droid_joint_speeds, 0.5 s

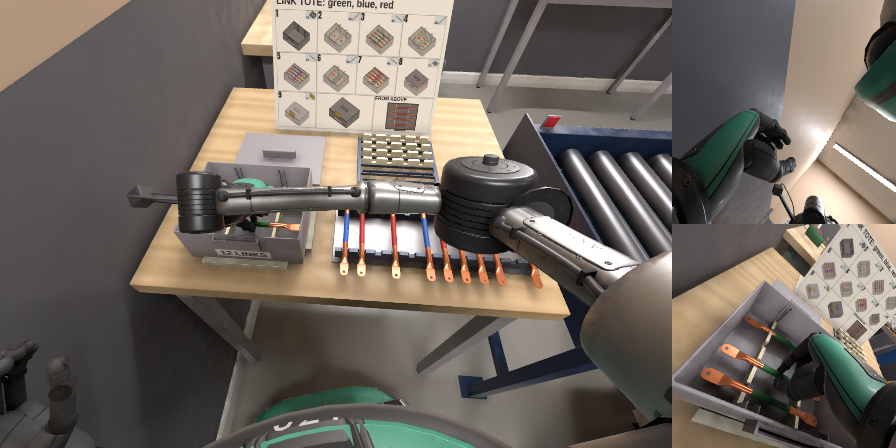R joints 69 5 -87 90 25 -98 98, 472 85 28, 4 -2 -100, 96 -29 4, 0, tips 15 36 124, 17 56 126, 7 44 65, -9 41 58, -21 38 54. L joints -56 17 -3 124 24 82 65, 205 245 193, 65 -45 61, -16 -87 -46, 21, tips 15 -29 124, 21 -64 126, 4 -65 125, -12 -65 122, -28 -67 110. Torso joints 280. Base. Head -10 49. Camera 114 -13 481, 58 -11 -81, -17 -99 1

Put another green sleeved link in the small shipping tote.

[-0.01, 0.00, -0.01, -0.01, -0.01, 0.02, 0.00, 1.00, 0.000, -0.006, 0.002, 0.000, 0.005, 0.002, 0.000, 0.000, 0.000, 0.000, 0.000, 0.000, 0.000, 0.000, 0.000, 0.00, 0.00, 0.00, 0.00, 0.00, 0.00, 0.00, 0.78, 0.000, 0.000, 0.000, 0.000, 0.000, 0.000, 0.000, 0.000, 0.000, 0.000, 0.000, 0.000, 0.000, 0.000, 0.000, 0.000, 0.000, 0.000, 0.000, 0.00, 0.00]
